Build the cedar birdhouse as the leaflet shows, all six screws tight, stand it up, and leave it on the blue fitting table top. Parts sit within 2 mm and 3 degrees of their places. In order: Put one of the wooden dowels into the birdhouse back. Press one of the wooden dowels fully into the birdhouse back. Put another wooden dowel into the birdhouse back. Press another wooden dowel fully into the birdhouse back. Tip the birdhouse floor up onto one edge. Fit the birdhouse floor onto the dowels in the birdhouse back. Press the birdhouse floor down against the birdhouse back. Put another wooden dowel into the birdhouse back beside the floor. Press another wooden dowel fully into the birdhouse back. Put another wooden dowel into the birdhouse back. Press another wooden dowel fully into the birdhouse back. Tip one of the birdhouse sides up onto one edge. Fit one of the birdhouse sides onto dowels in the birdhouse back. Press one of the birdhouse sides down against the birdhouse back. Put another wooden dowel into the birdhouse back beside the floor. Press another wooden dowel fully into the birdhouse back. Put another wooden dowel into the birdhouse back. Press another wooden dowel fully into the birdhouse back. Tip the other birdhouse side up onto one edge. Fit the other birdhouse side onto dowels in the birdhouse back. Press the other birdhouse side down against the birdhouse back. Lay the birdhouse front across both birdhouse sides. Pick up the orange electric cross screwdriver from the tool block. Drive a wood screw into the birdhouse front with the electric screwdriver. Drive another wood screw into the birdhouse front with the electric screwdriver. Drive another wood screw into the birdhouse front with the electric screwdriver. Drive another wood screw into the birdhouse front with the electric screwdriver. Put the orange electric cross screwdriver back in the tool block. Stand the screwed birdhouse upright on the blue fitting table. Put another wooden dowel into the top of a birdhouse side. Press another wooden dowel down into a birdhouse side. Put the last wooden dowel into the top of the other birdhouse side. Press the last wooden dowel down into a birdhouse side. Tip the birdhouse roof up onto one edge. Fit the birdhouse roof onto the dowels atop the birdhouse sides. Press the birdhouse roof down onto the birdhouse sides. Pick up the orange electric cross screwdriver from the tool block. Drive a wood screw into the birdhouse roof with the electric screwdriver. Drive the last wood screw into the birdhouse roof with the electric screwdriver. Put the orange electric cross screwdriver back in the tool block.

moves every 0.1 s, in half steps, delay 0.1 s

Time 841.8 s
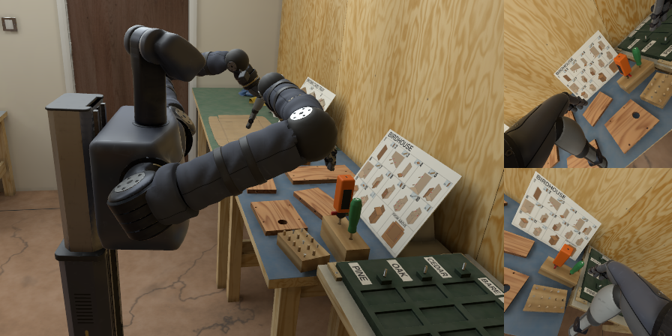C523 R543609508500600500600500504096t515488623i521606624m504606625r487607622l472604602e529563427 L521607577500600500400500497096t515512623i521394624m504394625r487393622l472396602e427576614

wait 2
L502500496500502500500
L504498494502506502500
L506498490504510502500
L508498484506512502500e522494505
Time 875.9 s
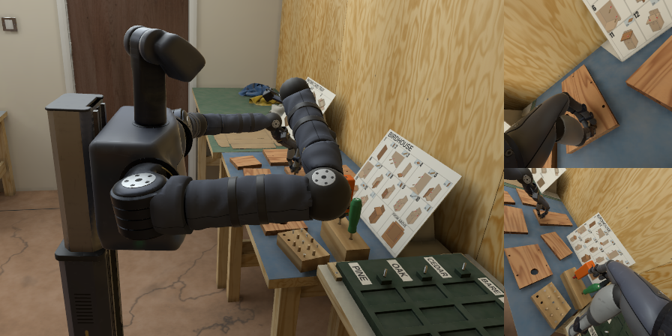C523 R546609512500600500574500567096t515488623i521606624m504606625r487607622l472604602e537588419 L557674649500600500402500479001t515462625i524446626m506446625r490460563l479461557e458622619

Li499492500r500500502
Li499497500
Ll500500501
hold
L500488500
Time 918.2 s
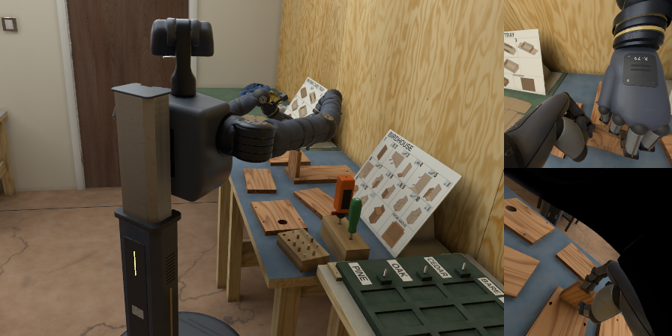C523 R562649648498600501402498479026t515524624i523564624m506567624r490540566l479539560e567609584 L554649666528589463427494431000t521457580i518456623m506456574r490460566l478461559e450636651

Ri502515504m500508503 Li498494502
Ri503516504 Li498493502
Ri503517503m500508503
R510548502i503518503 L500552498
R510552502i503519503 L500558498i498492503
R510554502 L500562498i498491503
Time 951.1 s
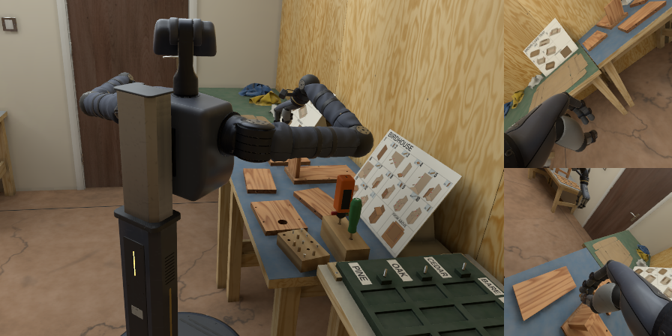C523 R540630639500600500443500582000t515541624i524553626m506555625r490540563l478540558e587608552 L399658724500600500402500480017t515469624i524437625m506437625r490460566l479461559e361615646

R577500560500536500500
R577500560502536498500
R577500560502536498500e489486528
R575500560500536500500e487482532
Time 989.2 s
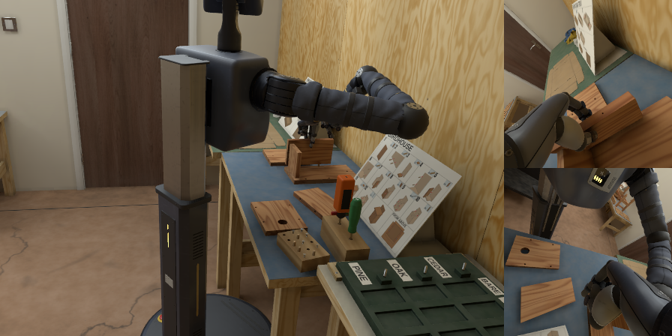C523 R578619600511599501407510535000t521544580i518547624m506544574r490540566l477538559e609580518 L573654674501600500520500402015t515470625i523440625m507440625r490457556l478458551e506598684

R474528583516532494500 L502486500t500504500i500496500m500496500e508472504
R472530585518534494500 L506470498t500506500i500492500m500492500r500501502l500500502e512458504
R472532585520534494500 L522460491t500504500r500502506l500500503e526446493
R472532583520534494500 L540460485r500501505l500501503e537448479
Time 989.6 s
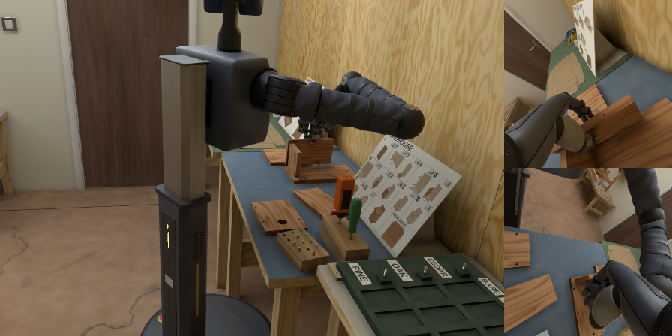C523 R573625618516598508418509557000t521544580i518547624m506544574r490540566l477538559e611584527 L574650674501600500520500402027t515475625i523434625m506433625r490458557l478458552e508592685

R470534581520534494500 L550472483t500500499r500501503l501502506
R468538579518534494500 L548486483r501502503l501503504
R466540581518532494500 L530496487r501502503l501501503
R468540583520532494500 Lr500501503l500500502
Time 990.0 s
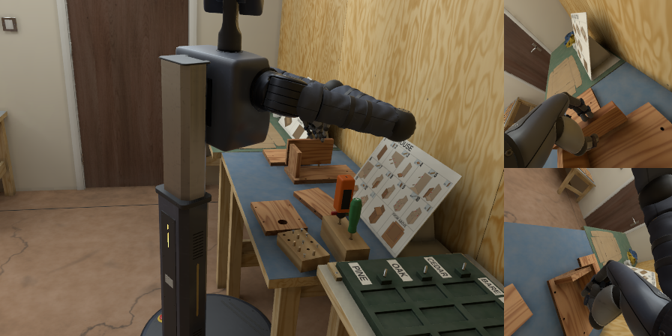C523 R567633636523596516435503576000t521544580i518547624m506544574r490540566l477538559e610590540 L584645670500600500520500402030t515476624i523431625m506430625r490460562l478461558e516585679

R470536589520534494500
R474534593520534494500 L498500502l500500501
R478528594518534494500 Lr500499501
R480522592518532494500 Lr500499501
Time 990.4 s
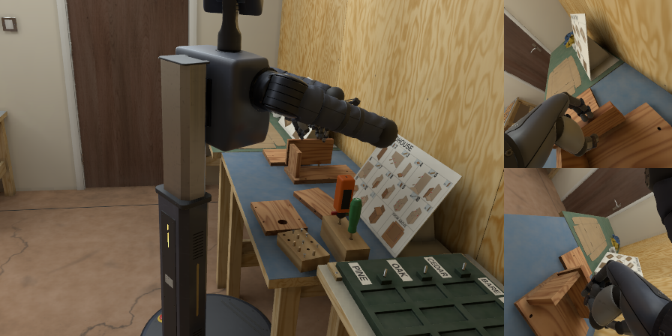C523 R561640655530593522455494589000t521544580i518547624m506544574r490540566l477538559e605601556 L585645670500600500520500402030t515476624i523431625m506430625r490461565l478461559e517585677

R484514578516528494500 Lr500499501
R489508558512522496500
R493502532508512496500
R498500512
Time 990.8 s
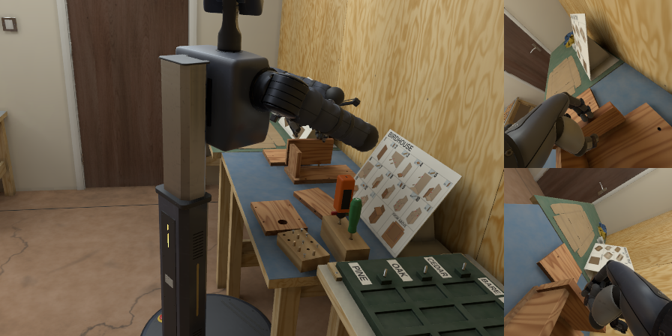C523 R558643670537590524471486595000t521544580i518547624m506544574r490540566l477538559e597610571 L585645670500600500520500402030t515476624i523431625m506430625r490460566l478461559e517585677

hold
hold
R500506500 L500504500
R500512500 L500510502
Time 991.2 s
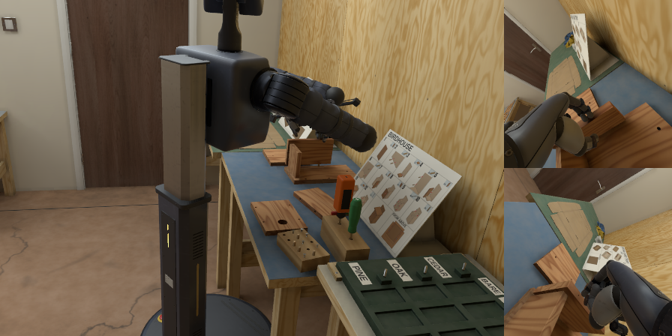C523 R558643670538589525472486595000t521544580i518547624m506544574r490540566l477538559e595611572 L585645670500600500520500402030t515476624i523431625m506430625r490460566l478461559e517585677

R500518500 L500514500
R500520498500502500500e498504498 L500518498
R500520500 L498526498
R502524500i499503501 L500530500
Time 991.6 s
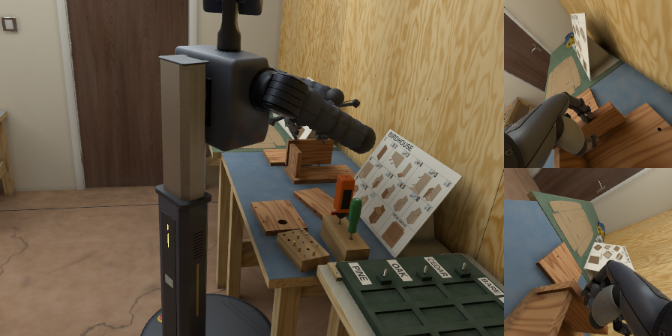C523 R557646670538589525472485595000t521544580i518548624m506544574r490540566l477538559e595612571 L585646670501600501520501402029t515476624i523432625m506431625r490460566l478461559e517586677

R502530500 L500534500m500499501
R502536500 L500538498i501498501
R504540500 L500542498
R504546500 L500544500
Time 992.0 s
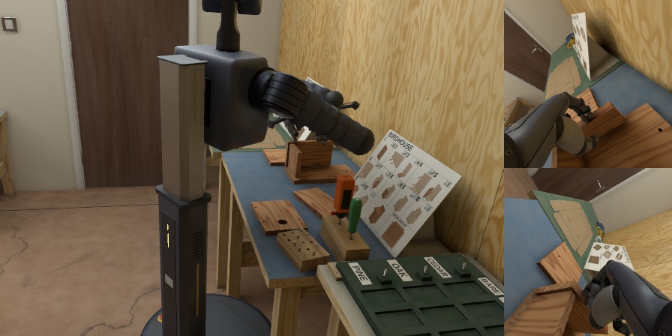C523 R557648670539588526472484595000t521544580i517548624m506544574r490540566l477538559e594613571 L585648670502600503520502402029t515476624i524431625m506431624r490460566l478461559e517587677

R504550500 L500546500m500498502
R504552500i500502501 L502548500
R504552502 L502548500
Ri500501500 Li501497502
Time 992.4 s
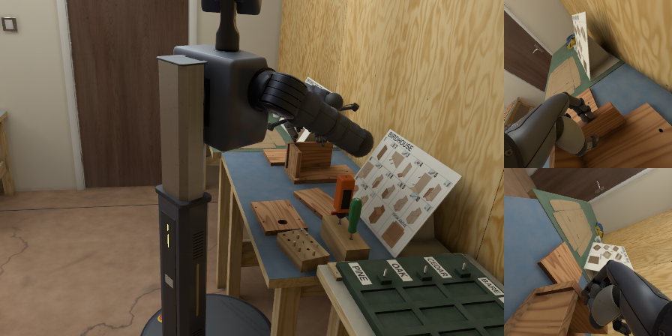C523 R557649670539588528472483594000t521544580i517548625m506544574r490540566l477538559e594614570 L584649670502600504521503402029t515476624i524432625m506431624r490460566l478461559e517588676

Ri500499499 Lm500497503
hold
hold
Ri499504501 Li501496502
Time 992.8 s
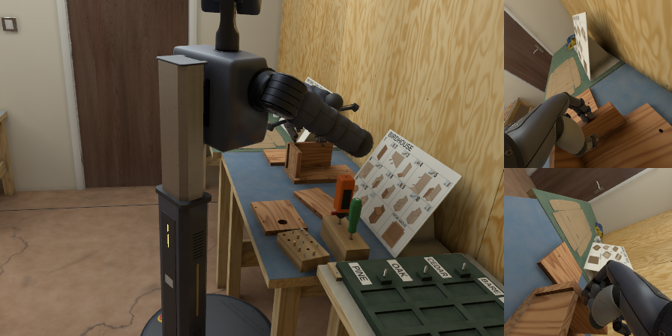C523 R557649670540587528472482594000t521544580i517548624m506544574r490540566l477538559e594615570 L584649670502600504521504402029t515476624i524432625m506432625r490460566l478461559e517588676

Ri500499500
R504552500i499503501 L502548500
R504556500i500501500 L502552502i501495501m499496503
R504560500i500499500 L502554502
R504562500i501494498
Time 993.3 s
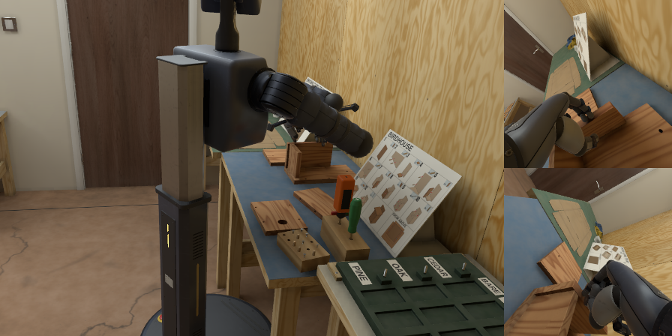C523 R557649670540587528472482594000t521544580i517548624m506544574r490540566l477538559e594615570 L585649670502600505521504402029t515476624i524432625m506431625r490460566l478461559e517589676

Ri500498500 L500554502
Ri501494498
Ri501493497
Ri502492496 Lm500496504
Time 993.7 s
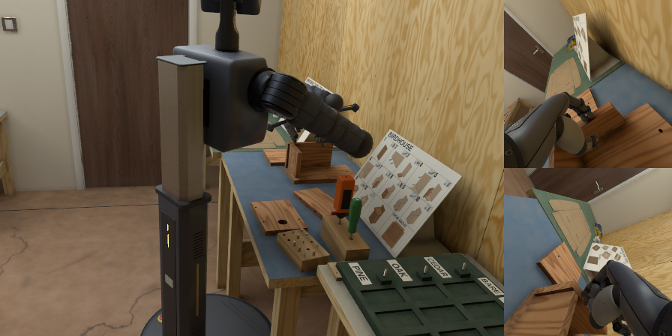C523 R557649670540587529472481594000t521544580i517547624m506544574r490540566l477538559e593615570 L585649670502600505520505402030t515476624i523431625m506431625r490460566l478461559e517589676

Ri502492496 Li501495502
hold
R504560498i501494497 L502552502
R504548496i501494497 L502542502i501494502m500495504
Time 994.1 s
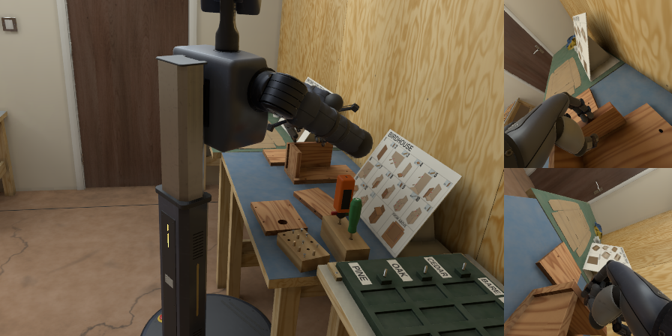C523 R557649671540587529472481594000t521544580i518545623m506544574r490540566l477538559e593615570 L584649670502600505520504402029t515476624i523432625m506432625r490460566l478461559e517589676

R504532496i501493497 L502526502
R506510498i501493497 L502506504i502493501e494492510
R504486498i501492497 L502484504m500495503
R504466498i502491496 L502464504
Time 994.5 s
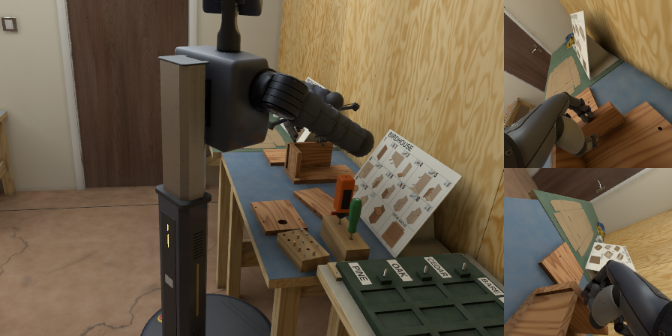C523 R557649670538589525472485595000t521544580i518544623m506544574r490540566l477538559e594614571 L584649670500600502520501402032t515476624i525427627m506431627r490460566l478461559e517588676

R500452498i500499500e510468510 L500454498i499503499m500499499
R496468498i499507503 L496470496i499505499m500503498
Ri499509504 L498490498i499505499m500504497
Ri499506503 L500502502
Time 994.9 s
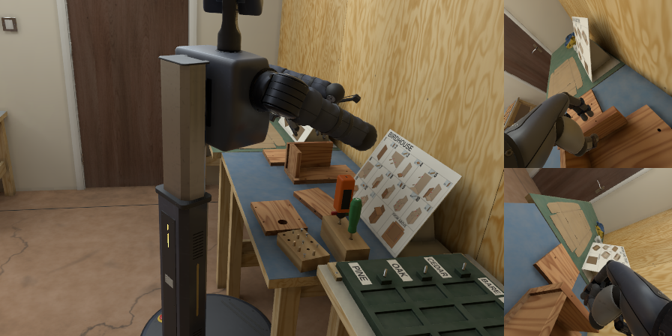C523 R557642670538589525473486595000t521544580i518543623m506544574r490540566l477538559e596610572 L584641670501600500520500402032t515476624i524429626m506429627r490460566l478461559e516583678

hold
hold
hold
hold
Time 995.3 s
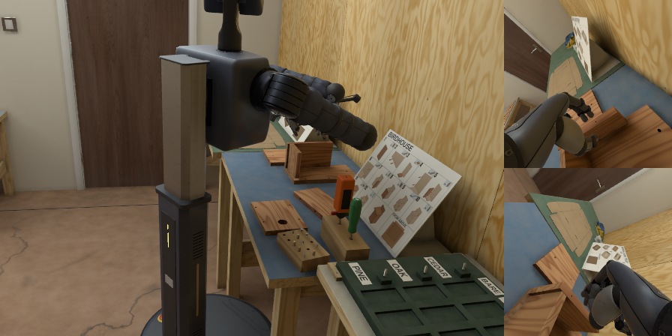C523 R558642670538589524473486595000t521544580i518546624m506544574r490540566l477538559e596610572 L585641670500600500520500402030t515476624i524430626m506431625r490460566l478461559e516583678

hold
hold
hold
hold
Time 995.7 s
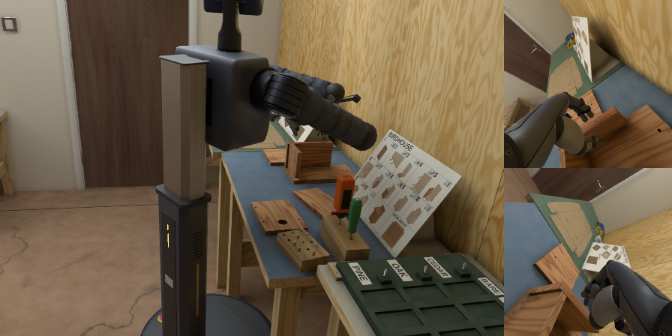C523 R558642670538589524473486595000t521544580i518546624m506544574r490540566l477538559e596610572 L585641670500600500520500402030t515476624i524431626m506431625r490460566l478461559e516583678

L500504498
L500504500
hold
hold
hold
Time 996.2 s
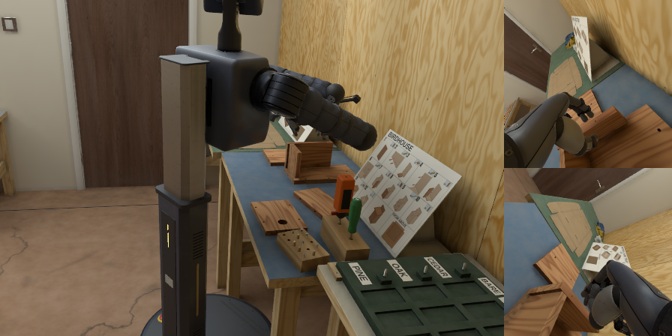C523 R557642670538589524473486595000t521544580i518546624m506544574r490540566l477538559e596610572 L585642670500600500520500402030t515476624i524431626m506431625r490460566l478461559e516584678

L500482500e502478502
L500464500e502456504
L500444500e498446506
Re500496500 L500432498e500436502
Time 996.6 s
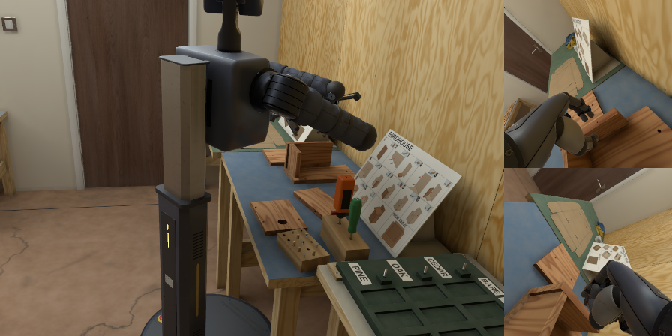C523 R558642670538589524473486595000t521544580i518546624m506544574r490540566l477538559e596610573 L585638671501600500520500402030t515476624i524431626m506431625r490460566l478461559e517579678

L500424498e502424496
L500426498e500430494
L500438500e494440496
L500454500e496452494
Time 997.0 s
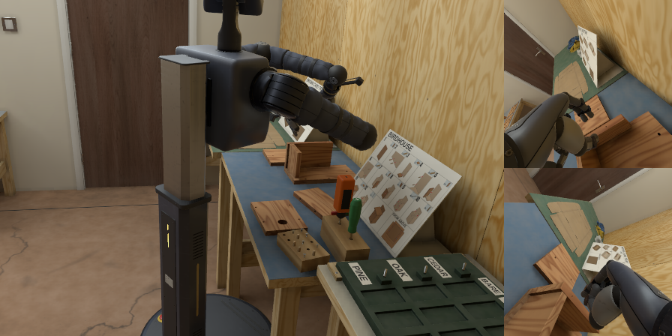C523 R557642670538589524473486595000t521544580i518546624m506544574r490540566l477538559e596609573 L585623670501600500520500402030t515476624i524431626m506431625r490460566l478461559e517565678

L500476500e496472496
hold
L500500500
hold
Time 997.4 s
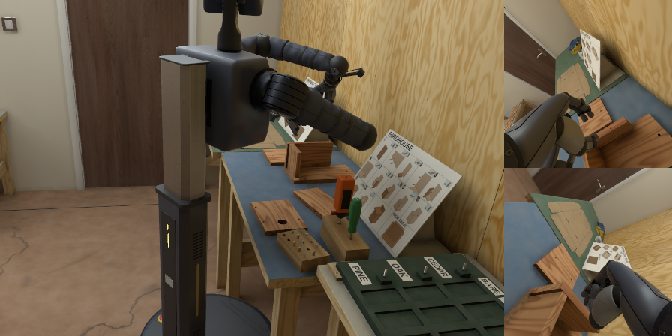C523 R557642670538589524473486595000t521544580i518546624m506544574r490540566l477538559e596610573 L585617670501600500520500402030t515476624i524431626m506431625r490460566l478461559e516558677

hold
B498500495
B495500487
B491500477
R500498494 B488500468
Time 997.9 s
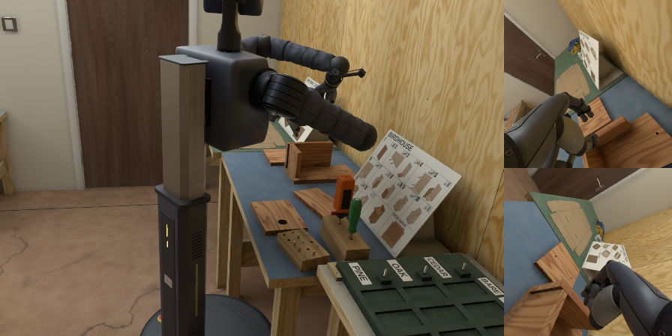C523 R559642669539589524474486596000t521544580i518546624m506544574r490540566l477538559e595610570 L586617668500600500518500402030t515476624i524431626m506431625r490460566l478461559e517558676

L500498494500502500500 B485501460
B482501452
R502500498 B479501445
B476501439
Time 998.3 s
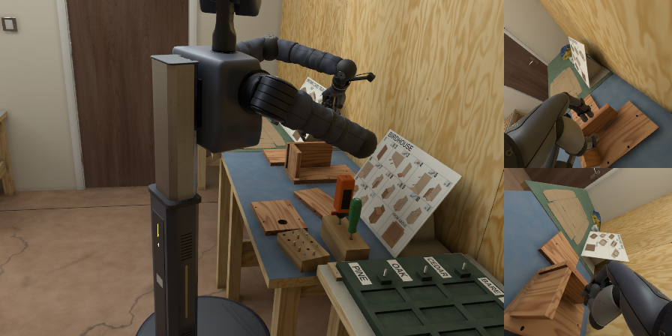C523 R565642654541589519486486598000t521544580i518546624m506544574r490540566l477538559e590610552 L592617651500600499506499400030t515476624i524431626m506431625r490460566l478461559e525558667

B474501433
B472502427
B471502422
L500500498 B470502420
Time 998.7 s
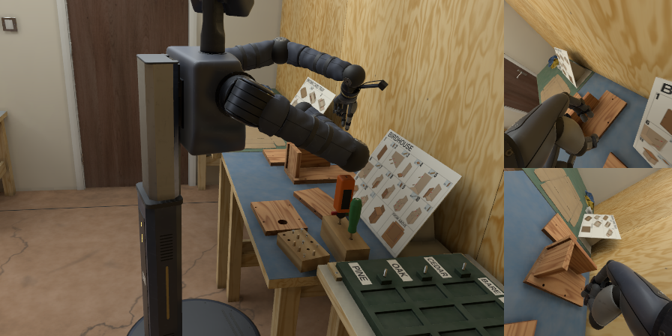C523 R571642629544589510505486599000t521544580i518546624m506544574r490540566l477538559e575609524 L597617620500600499486500401030t515476624i524431626m506431625r490460566l478461559e534558649

B469502419
L498500500 B468502417
B469502417
B470502419
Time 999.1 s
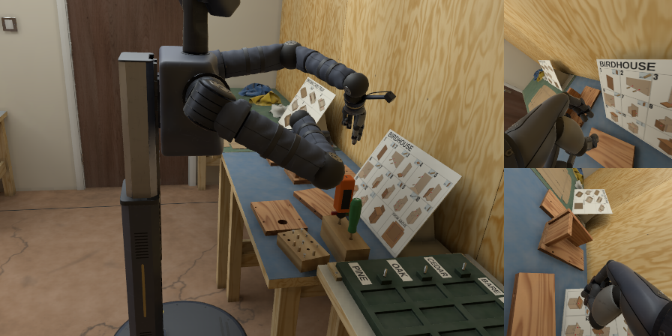C523 R572642598545589500529486595000t521544580i518546624m506544574r490540566l477538559e550610495 L595617583500600500463500407030t515476624i524431626m506431625r490460566l478461559e541558626

B471502422
B472502426
B474502431
B477502437
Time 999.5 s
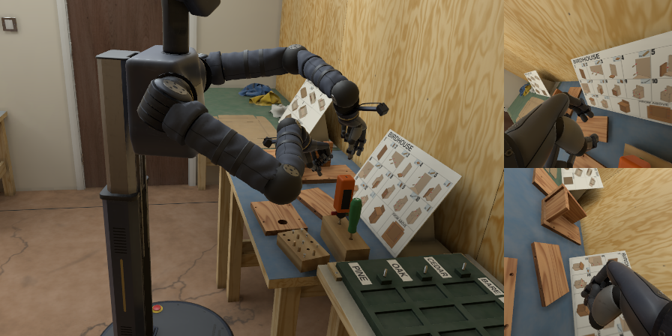C523 R565642568544589489550486585000t521544580i518546624m506544574r490540566l477538559e521610473 L584617548500600500442500418030t515476624i524431626m506431625r490460566l478461559e542558603

B479502444
B482501452
L502500504 B485501460
R502500504 B488501468
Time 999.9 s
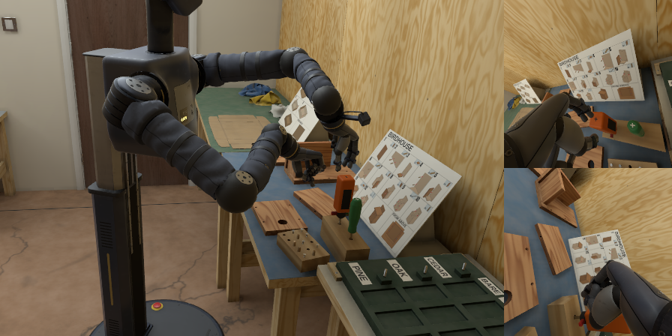C523 R556642548542589482564486576000t521544580i518546624m506544574r490540566l477538559e496610462 L571617525500600500429500429030t515476624i524431626m506431625r490460566l478461559e539558586

B491501476
L502500502 B495501486
R502500502
R502502502 L504502502
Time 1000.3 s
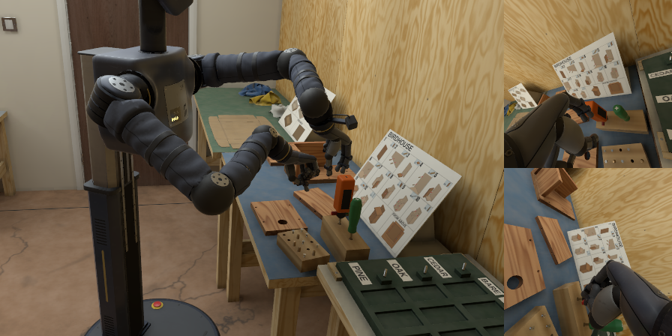C523 R551642540540589479569486571000t521544580i518546624m506544574r490540566l477538559e486610459 L565617517500600500424500435030t515476624i524431626m506431625r490460566l478461559e537558580

hold
hold
hold
hold
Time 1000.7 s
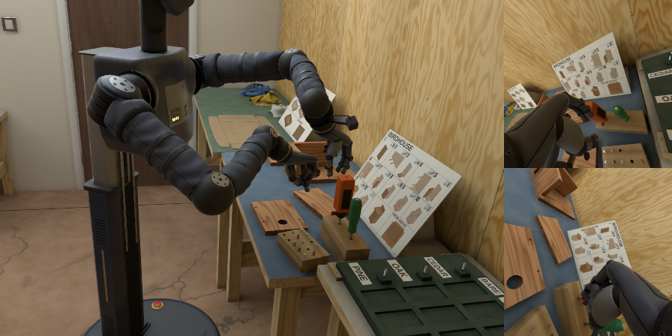C523 R552642541540589479569486571000t521544580i518546624m506544574r490540566l477538559e485610459 L565617517500600499424500435030t515476624i524431626m506431625r490460566l478461559e537558580

hold
hold
R490498480502504502500 Lt500497500i500506500m500505500 B500500500
R479496456504508502500 L498500500500502500500
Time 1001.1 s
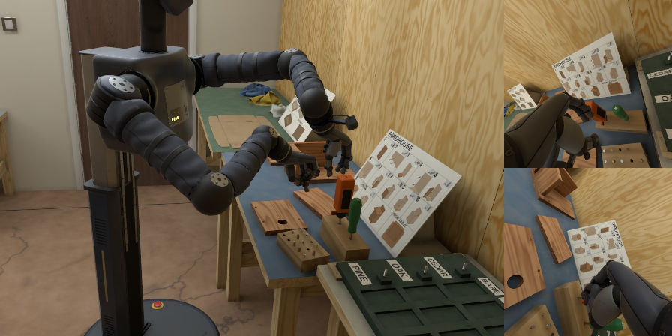C523 R551642540540589479569486571000t521544580i518546624m506544574r490540566l477538559e485610459 L565617517500600499424500435030t515476624i524431626m506431625r490460566l478461559e537558580

R470494431506512504500 L496506500500508500500t500497501
R462492417508516506500 L494512500500516500500t500497501m500502500
R460492409508518508500 L492520502500526500500t501500500
R458492409508520508500e434484430 L490524504500534500500t501494498i499503499m500503499r500500499l501500499
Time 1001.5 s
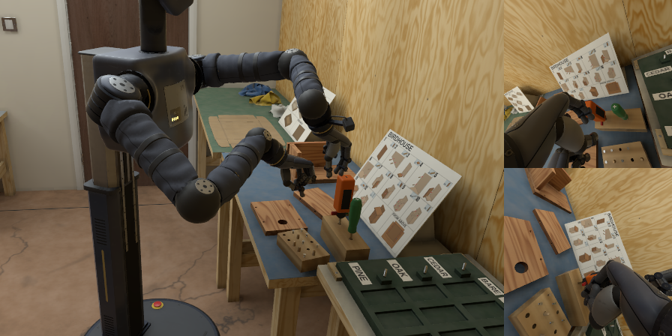C523 R545641527536591480575485564000t521544580i518546624m506544574r490540566l477538559e477610448 L564618517500600500420500440022t515473625i524436626m506436625r490460566l478461559e538559581

R458492409508520506500e430478434 L490526506500536500500t500498500i499500500m501500500r500500501l501500500
R458490407508518506500 L490526504500538500500i500499500m500499500
R458492405508518508500 L488528502500538500500r500500501
R458492405508518508500 L488528504498538500500
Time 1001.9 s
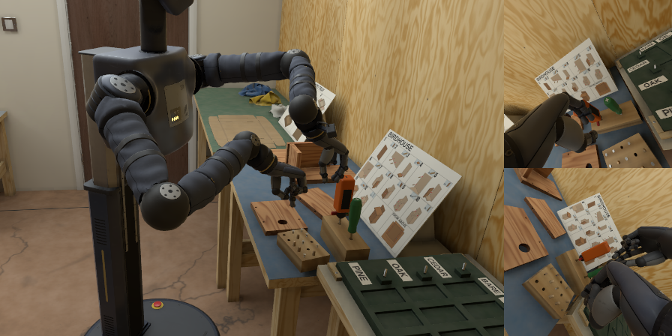C523 R536639507529594481584485552000t521544580i518546624m506544574r490540566l477538559e462606434 L562624518500600500407500462018t515470624i523437625m507437625r490460566l479461559e540560588

R460492409508518508500 L488528504498538500500
R462492413508518506500 L490528506500538500500e505504528
R468494427508514506500 L490528504500538500500e505504530
R475494445506510504500 L488526504500538500500e505508532
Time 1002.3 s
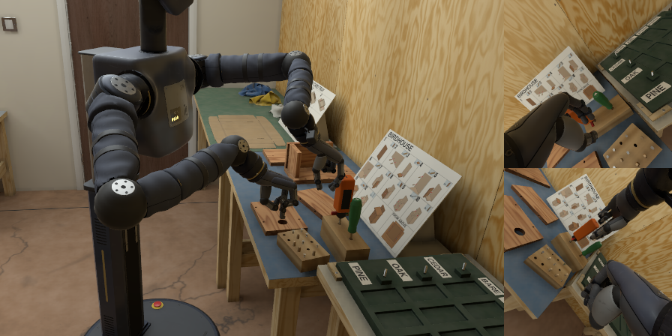C523 R528638488521596483591487539000t521544580i518546624m506544574r490540566l477538559e443599424 L560630518500600500401500489019t515470625i524436625m506436625r490460566l479461559e541562594

R487496470502506502500 L488528504500536500500e505512532
L490528506498536500500e503510528
L490528504498538500500
L490528504500538500500
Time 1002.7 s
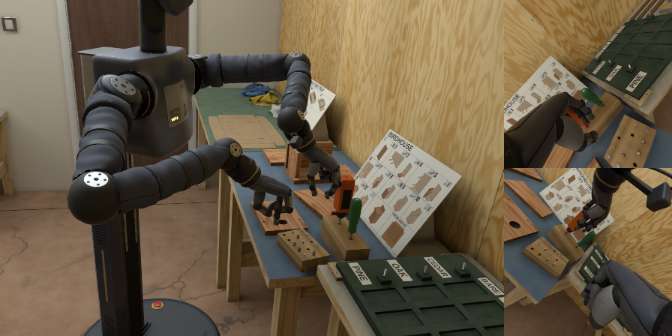C523 R524637480519597485593488535000t521544580i518546624m506544574r490540566l477538559e436596422 L557636519500600500401500517019t515470625i524436625m506436625r490460566l479461559e542563601

L490528504500538500500
L488526504500538500500
L488526504500538500500
L490528504498538500500e499506522
